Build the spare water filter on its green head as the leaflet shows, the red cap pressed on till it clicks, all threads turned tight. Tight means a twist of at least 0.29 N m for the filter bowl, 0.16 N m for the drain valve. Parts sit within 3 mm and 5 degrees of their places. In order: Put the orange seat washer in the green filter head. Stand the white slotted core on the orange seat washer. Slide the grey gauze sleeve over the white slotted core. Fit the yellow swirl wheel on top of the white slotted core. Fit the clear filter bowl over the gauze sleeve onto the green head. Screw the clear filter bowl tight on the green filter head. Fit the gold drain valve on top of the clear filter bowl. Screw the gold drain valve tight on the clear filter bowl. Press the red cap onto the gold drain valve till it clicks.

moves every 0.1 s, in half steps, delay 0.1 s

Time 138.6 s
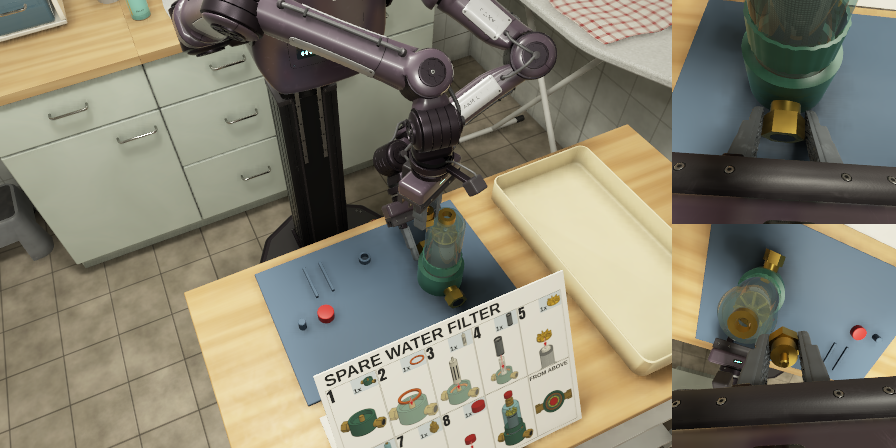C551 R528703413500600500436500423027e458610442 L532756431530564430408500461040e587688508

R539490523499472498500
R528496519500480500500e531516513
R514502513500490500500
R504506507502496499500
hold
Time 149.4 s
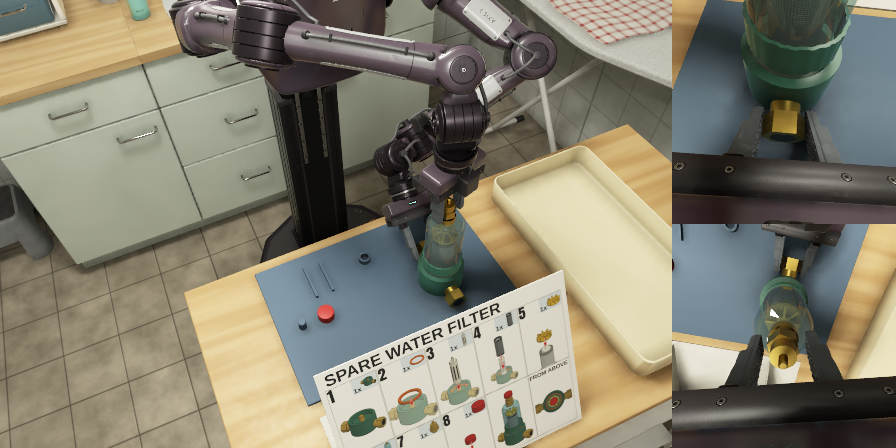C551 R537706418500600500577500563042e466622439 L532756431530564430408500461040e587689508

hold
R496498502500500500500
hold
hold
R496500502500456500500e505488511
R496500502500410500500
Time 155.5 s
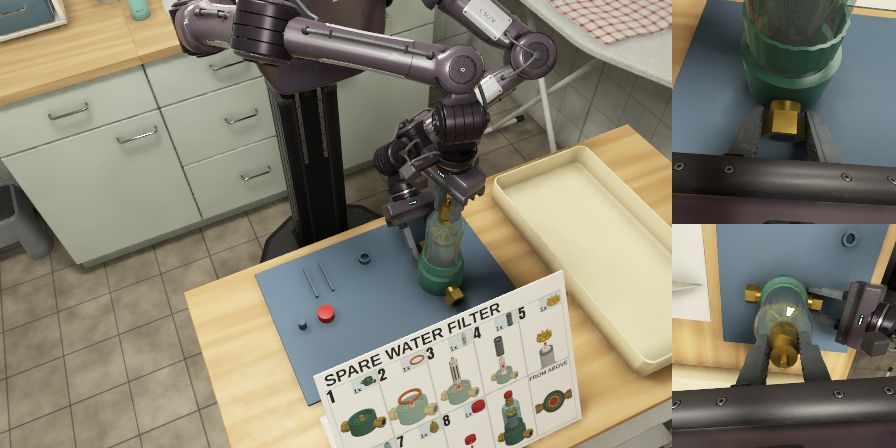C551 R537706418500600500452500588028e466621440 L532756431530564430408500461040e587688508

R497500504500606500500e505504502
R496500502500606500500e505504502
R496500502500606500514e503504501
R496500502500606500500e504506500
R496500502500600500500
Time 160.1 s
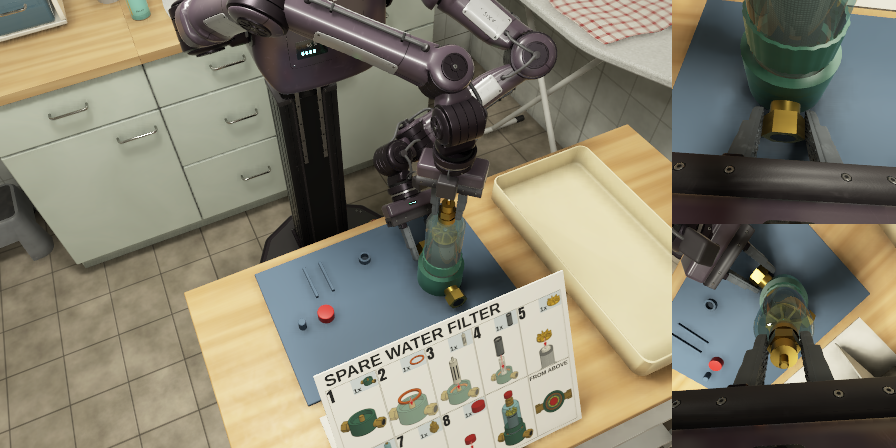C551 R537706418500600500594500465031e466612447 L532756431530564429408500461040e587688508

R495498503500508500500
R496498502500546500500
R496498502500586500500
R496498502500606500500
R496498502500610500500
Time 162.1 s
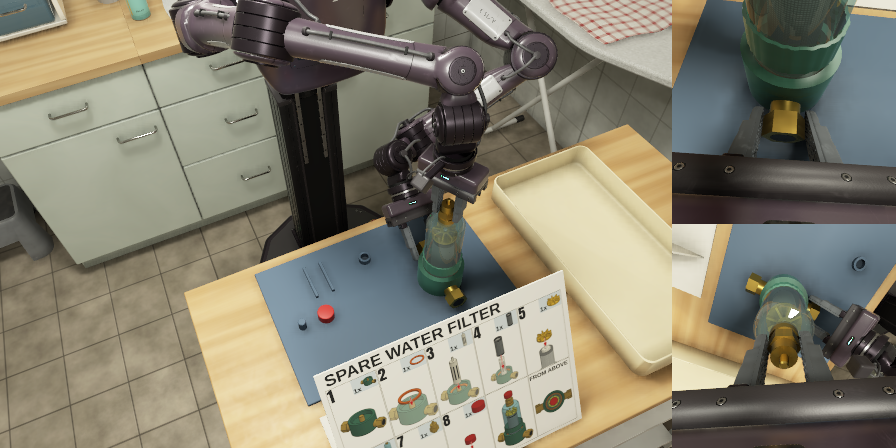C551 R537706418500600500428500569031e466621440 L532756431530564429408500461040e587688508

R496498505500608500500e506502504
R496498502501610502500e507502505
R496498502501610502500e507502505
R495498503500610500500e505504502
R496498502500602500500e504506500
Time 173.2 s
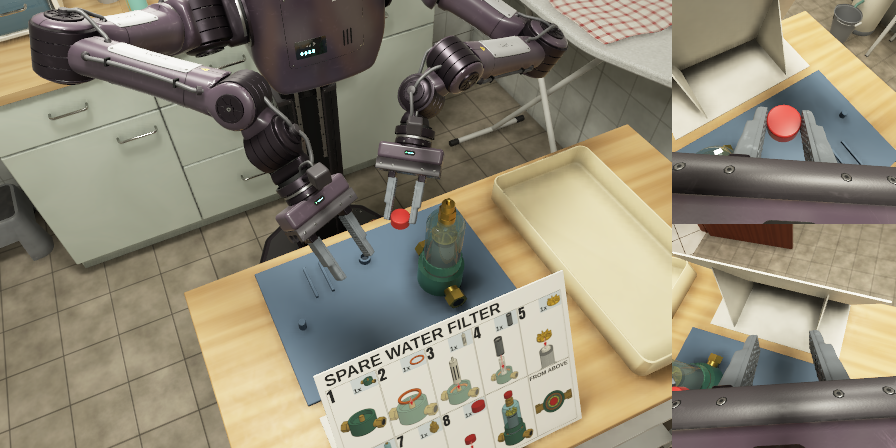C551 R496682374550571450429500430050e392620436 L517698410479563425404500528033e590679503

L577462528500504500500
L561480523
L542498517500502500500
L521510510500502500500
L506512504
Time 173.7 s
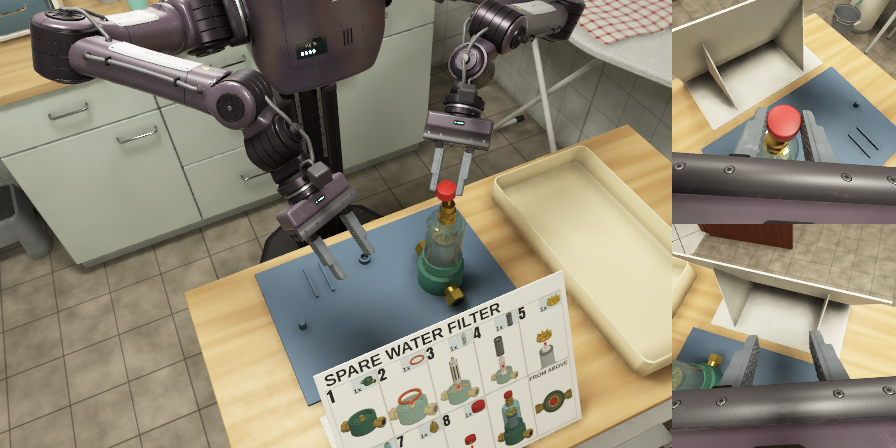C551 R496681374550571450429500430050e392620437 L536691416476563426405500531033e600671519

L501508502
hold
hold
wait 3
L496498502
hold
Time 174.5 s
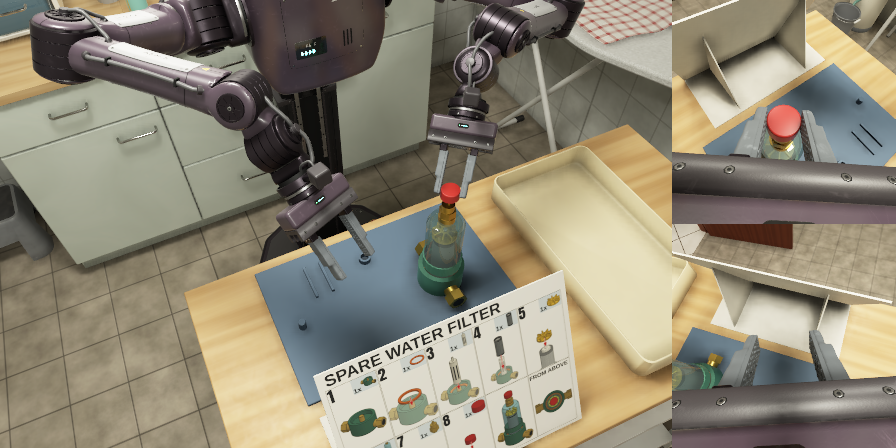C551 R496682374550571450429500430050e392620437 L537693417476563426405500531033e600672521

hold
hold
L499508503
L501516502
L501520502
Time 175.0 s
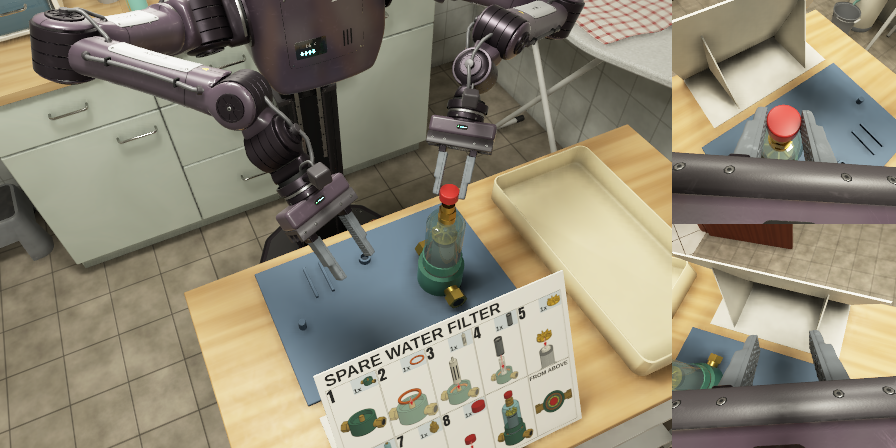C551 R496682374550571450429500430050e392620437 L536694417476563426405500531033e600672521

L499520503
L499518503
L499516503
L500522504
L500526504
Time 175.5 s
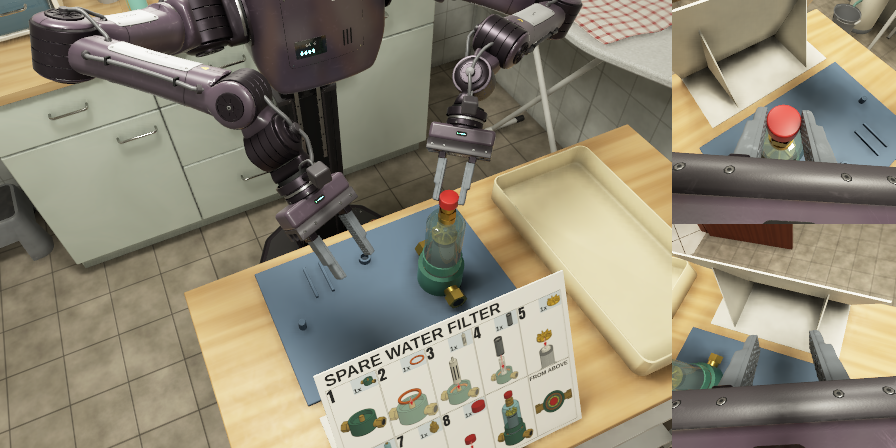C551 R496681375550571450429500430050e392620436 L536697417476561425405500531033e600674524

L500528504
hold
hold
L499518503
L500510504
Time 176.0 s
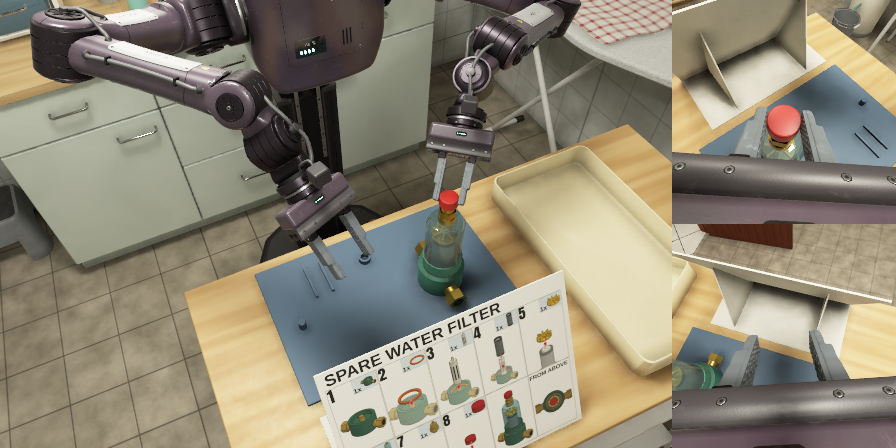C551 R496682375550571450429500430050e392620436 L536697417476560424405500531033e600674525

L500500504
L500494504
L500492504
hold
hold
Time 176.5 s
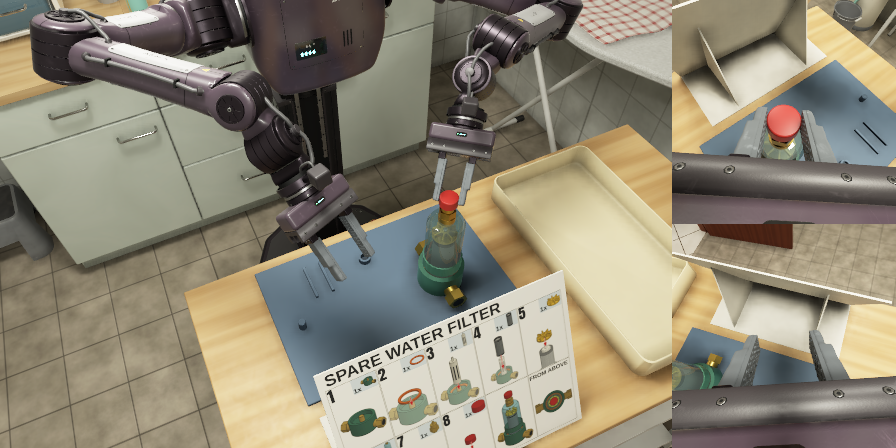C551 R496682374550571450429500430050e392620437 L536697417476563426405500531033e600674523

hold
L499494503
L499496503500500500525
hold
hold
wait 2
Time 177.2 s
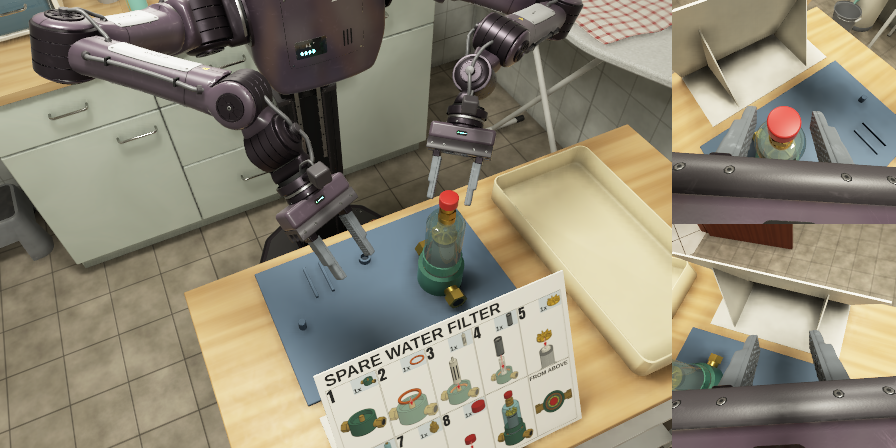C551 R496681374550571450429500430050e392620437 L536696417476563426405500531058e600673523

hold
L500500504
L503492514
L507480528500500500512
L520466544
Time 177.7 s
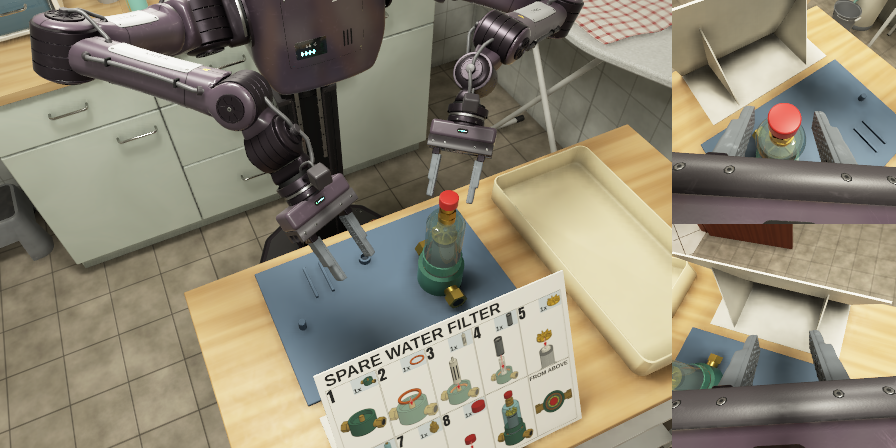C551 R496682374550571450429500430050e392620437 L537696418476563426405500531058e600673523

L535456556
L554456562
L567460560
L569468550
L563476540
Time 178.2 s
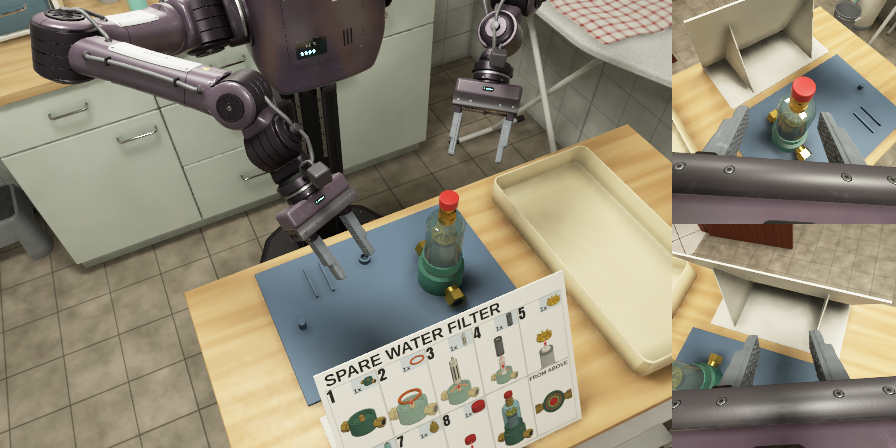C551 R496681375550571450429500430050e392620437 L551685433476563426405500531070e604663543

L548484527
L531490516
L513496507
hold
hold
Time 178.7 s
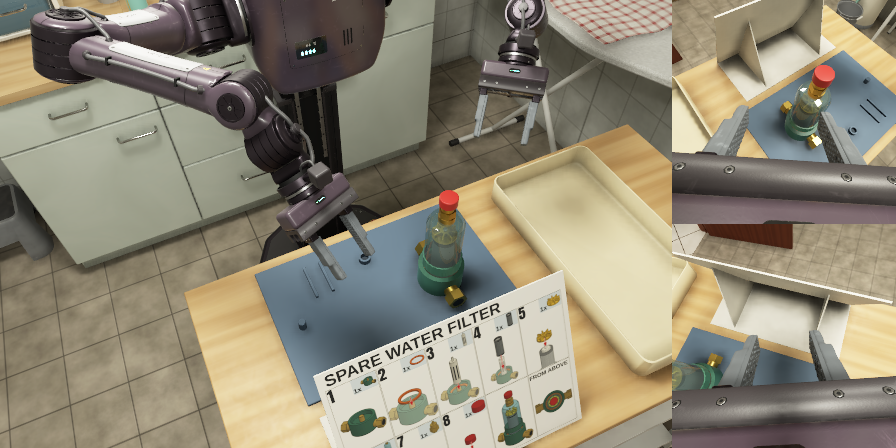C551 R496682374550571450429500430050e392620436 L560682438476563426405500531070e603654557

hold
hold
L497500504
hold
hold
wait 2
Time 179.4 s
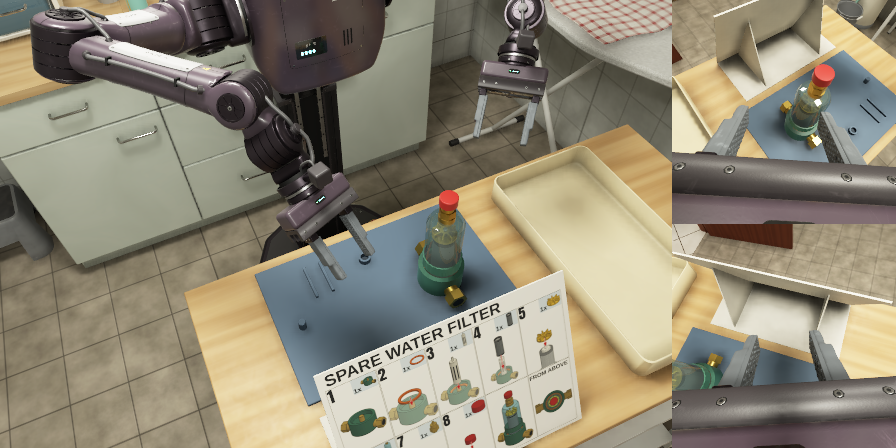C551 R496682374550571450429500430050e392620436 L560682438476563426405500531070e603654558

hold
hold
hold
hold
hold
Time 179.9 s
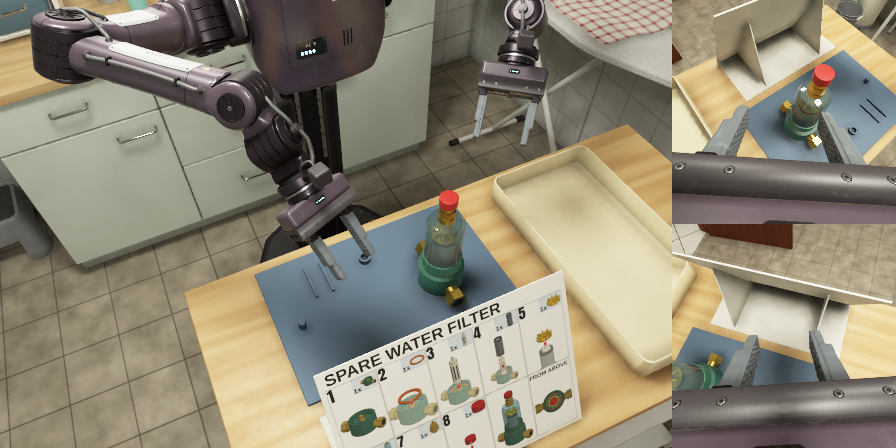C551 R496682374550571450429500430050e392620436 L560682438476563426405500531070e603654558

done
